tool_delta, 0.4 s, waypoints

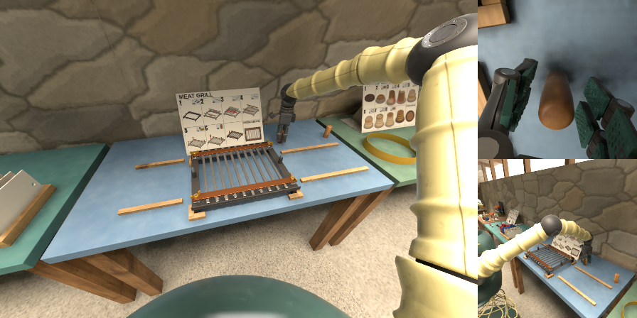R 236 478 757, 0 100 0, 21 0 98, 54. Base. Head 0 41. Camera 522, 0 65 76, 100 0 0

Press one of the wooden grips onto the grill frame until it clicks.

R499500502 B500500500 E499500
